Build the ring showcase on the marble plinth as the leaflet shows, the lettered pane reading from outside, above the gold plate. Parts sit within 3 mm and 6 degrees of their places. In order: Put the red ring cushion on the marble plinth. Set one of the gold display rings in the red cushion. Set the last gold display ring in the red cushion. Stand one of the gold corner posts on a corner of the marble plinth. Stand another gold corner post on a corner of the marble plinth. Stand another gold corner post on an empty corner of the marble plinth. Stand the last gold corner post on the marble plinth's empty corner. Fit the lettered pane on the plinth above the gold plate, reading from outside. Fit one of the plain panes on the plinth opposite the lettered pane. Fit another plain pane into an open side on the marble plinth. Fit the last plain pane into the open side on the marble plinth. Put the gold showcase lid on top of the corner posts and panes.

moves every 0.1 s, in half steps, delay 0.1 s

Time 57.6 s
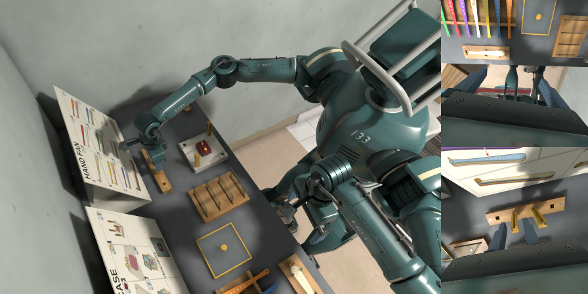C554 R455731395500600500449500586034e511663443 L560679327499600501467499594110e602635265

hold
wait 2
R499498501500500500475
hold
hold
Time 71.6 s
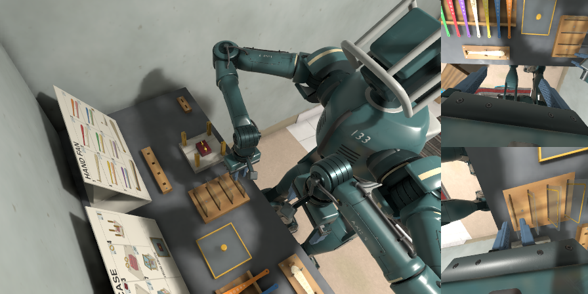C554 R527725384500600501414500449022e512657456 L560679327499600501467499594110e602635265

hold
R500502500
R500512503499500499500
R500524506499500496500
R500532503
R500534500
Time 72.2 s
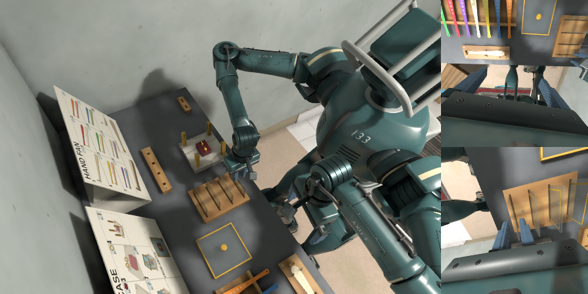C554 R527730385502600500414501449022e512660457 L560679327499600501467499594110e602635265

R500526500
R500518500
R500510500
R500504500
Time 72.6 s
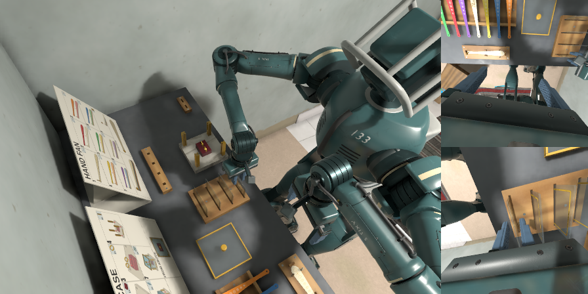C554 R527734385502600500414501449022e512662456 L560679327499600501467499594110e602635265

hold
hold
R500500500500500500478
hold
hold
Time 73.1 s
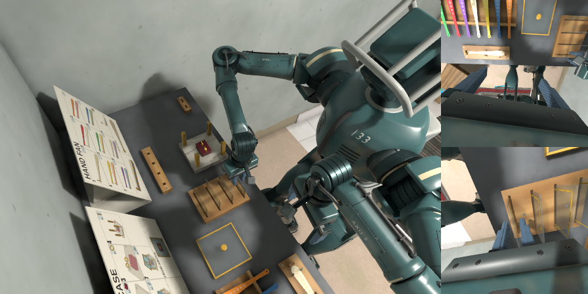C554 R527734385501600500414501449015e512662456 L560679327499600501467499594110e602635265

hold
hold
hold
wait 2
R500480500
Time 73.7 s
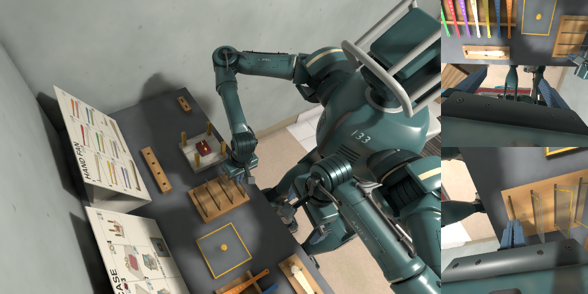C554 R527735385501600500414501449002e512662456 L560679327499600501467499594110e602635265

R500460500
R498438504
R494420514
R485414534
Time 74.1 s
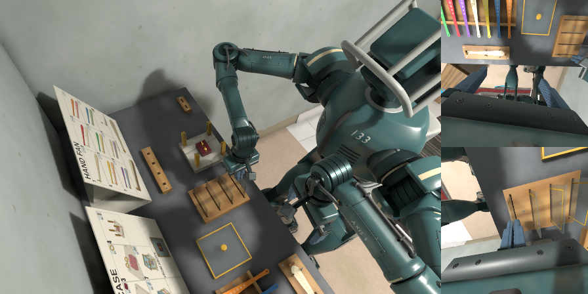C554 R527721386501600500414501449002e512656459 L560679327499600501467499594110e602635265

R475420555e518454565
R467438576501500501500
R461456587
R457472594
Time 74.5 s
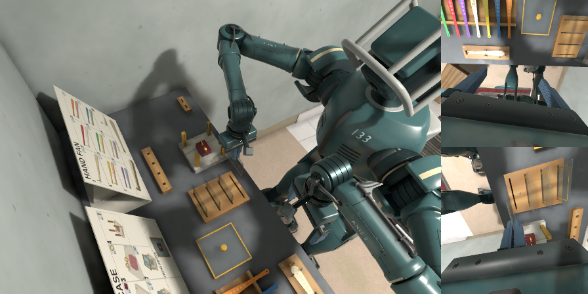C554 R520707401501600500414500449002e519649477 L560679327499600501467499594110e602634265

R455482595500500500500
R458492592
R461500587501500501500
R466508574
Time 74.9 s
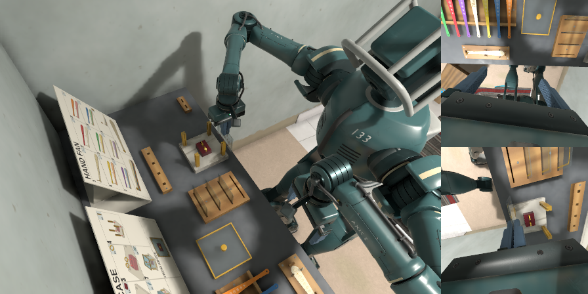C554 R511705422500600499414500449002e531651495 L560679327499600501467499594110e602634265

R473512556
R484518532
R494522514
R498514504
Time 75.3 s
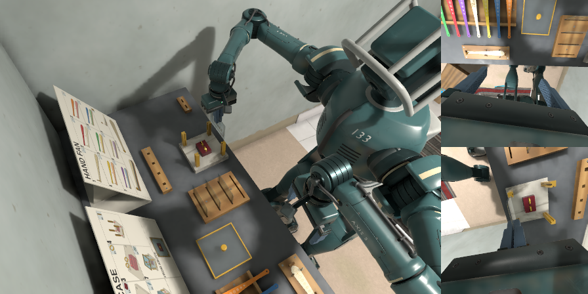C554 R508708430500600500414500449002e536654500 L560679327499600501467499594110e602634265

R500504500
hold
hold
R497504500499500499500
R496506498
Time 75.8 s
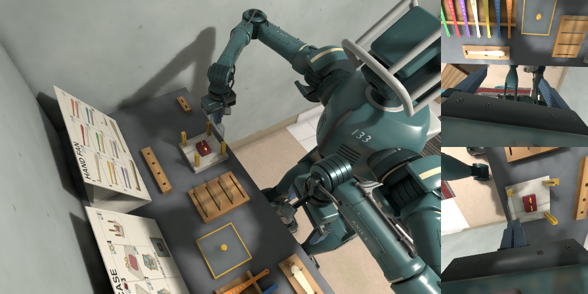C554 R507709430500600500414500449002e536654500 L560679327499600501467499594110e602634265

R499508499
R499506499
R500508500
R500510500
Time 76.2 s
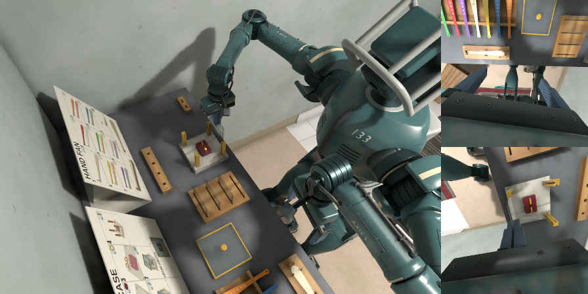C554 R507711430501600499414500449002e536654500 L560679327499600501467499594110e602634265

R500508500
hold
hold
hold
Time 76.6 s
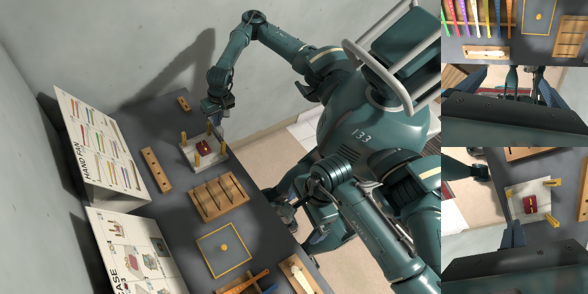C554 R507712430501600499414500449002e536655500 L560679327499600501467499594110e602634265

R500516500e501494501
R500532500e497502497
R500542500e497510497
R500546500
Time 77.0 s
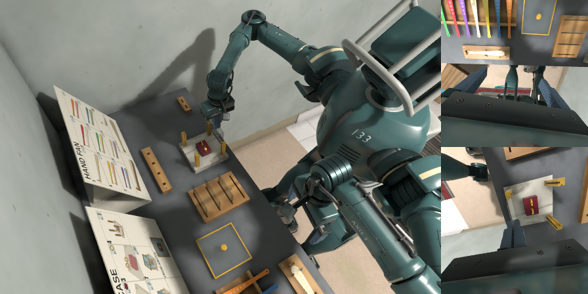C554 R507720430501600500414500449002e535655499 L560679327499600501467499594110e602634265

R500546500
R500542500
R500534500
R500524500
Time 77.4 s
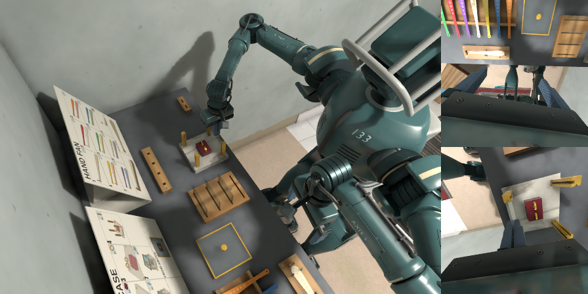C554 R507728430501600499414500449002e534658499 L560679327499600501467499594110e602634265

R500516500
R500510500
hold
hold
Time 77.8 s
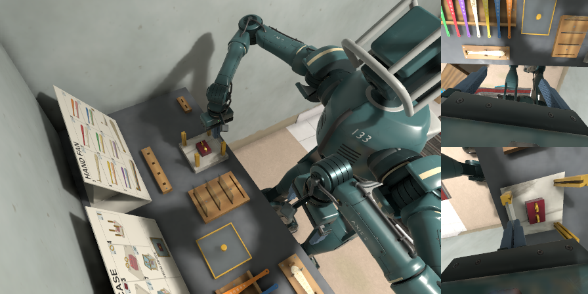C554 R507730430501600499414500449002e534659499 L560679327499600501467499594110e602634265

R501502499500500500513
hold
hold
hold
hold
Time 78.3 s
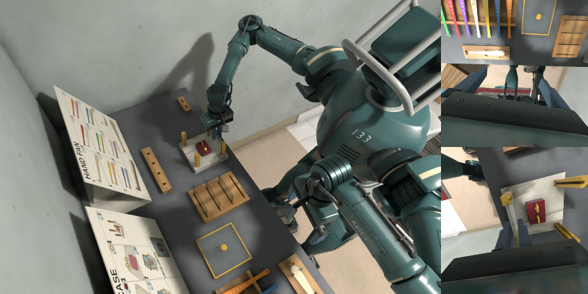C554 R507730430501600499414500449015e534659498 L560679327499600501467499594110e602634265

hold
R499482501500500500507
R500466497
R502456482
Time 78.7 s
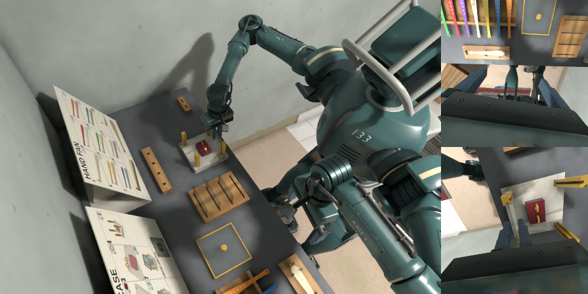C554 R507728430501600499414500449022e534658499 L560679327499600501467499594110e602634265

R501456460
R500468431
R499486409e442490425
R499494398e441490415
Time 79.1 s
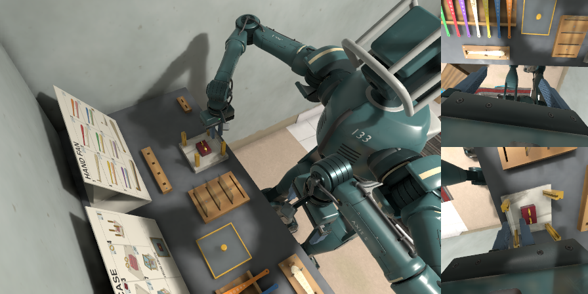C554 R507720419501600499414500449022e525655488 L560679327499600501467499594110e602634265

R501498397e447494407
R501500397
R499502398
R501506400
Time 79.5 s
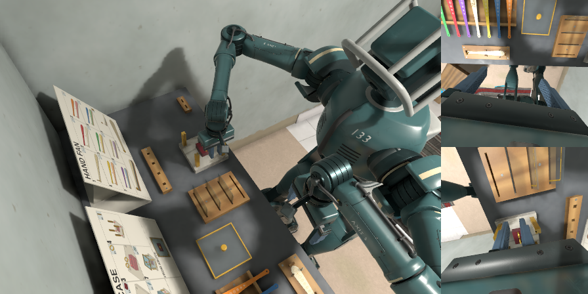C554 R507720396501600500414501449022e515655467 L560679327499600501467499594110e602634265

R502512401500500503500
R501524411
R499536426
R499548459
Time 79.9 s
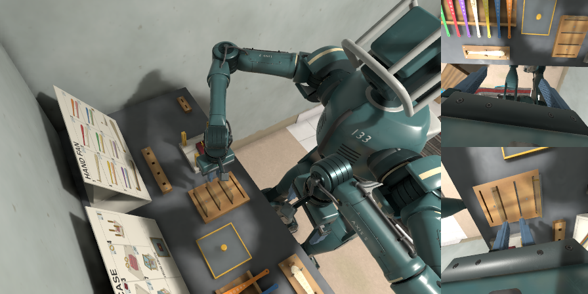C554 R506724375500600500414500449022e511658447 L560679327499600501467499594110e602634265

R499550487
R499542499
R499530501
R499516501
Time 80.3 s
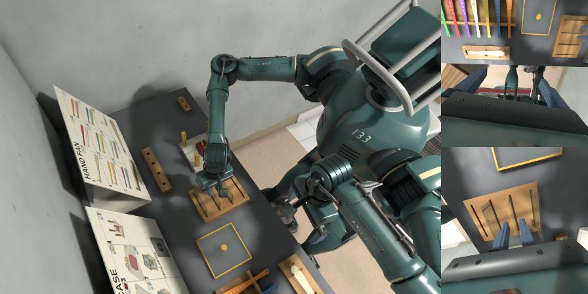C554 R506733372500600500414500449022e511663445 L560679327499600501467499594110e602634265

hold
hold
R500500500500500500478
hold
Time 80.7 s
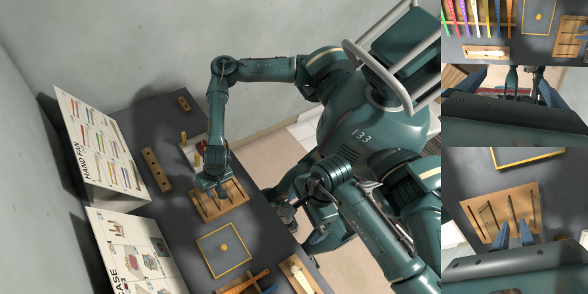C554 R506735372500600500414500449021e511663445 L560679327499600501467499594110e602634265

hold
hold
hold
hold
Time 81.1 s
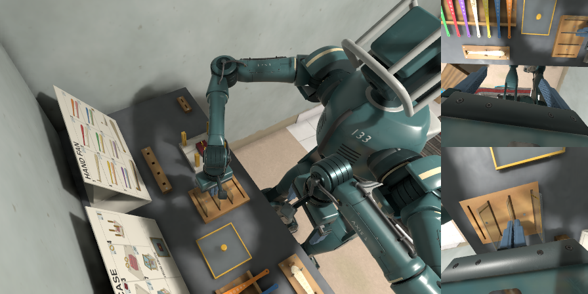C554 R506735372500600500414500449002e511663445 L560679327499600501467499594110e602634265

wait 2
R500482500
R501462501500502500500
R500442503500512500500
R498430504500526500500e497460508
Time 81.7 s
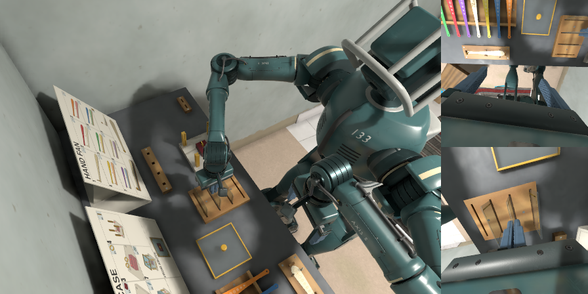C554 R506727372500600500412500452002e511660446 L560679327499600501467499594110e602634265

R497432508500546500500e500460508
R494446511500562500500
R491458514499568499500
R493464518499568499500
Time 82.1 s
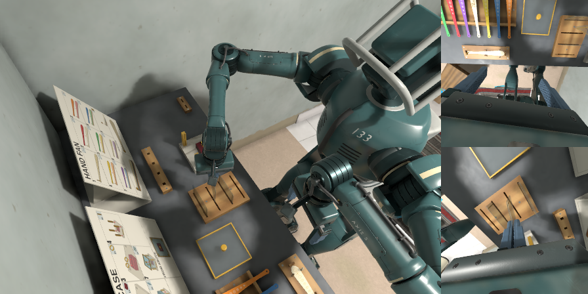C554 R505714374500600500400500493002e511653449 L560679327499600501467499594110e602634264

R490468521500568500500
R487472524500568500500
R485476528500570500500
R485480531500568500500
